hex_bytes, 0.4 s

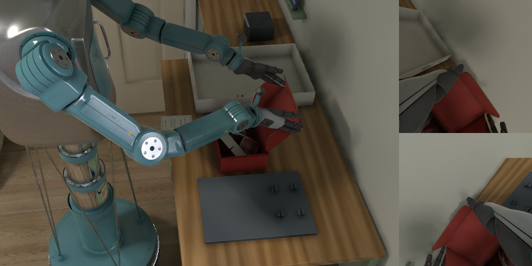R 259 1016 1079, 32 16 93, 72 59 -35, 29, tips 56 104 75, 27 143 97, 4 153 102. L 249 1017 1151, 57 16 -81, -60 -60 -54, 29, tips 55 -104 74, 27 -143 97, 4 -153 102. Base. Camera 2049, 1 73 68, 100 -1 0

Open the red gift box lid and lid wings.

800800800800800800BA480080080080080080080180D7F0800800800800800800B9A8008008008008008008017F87F3800800800
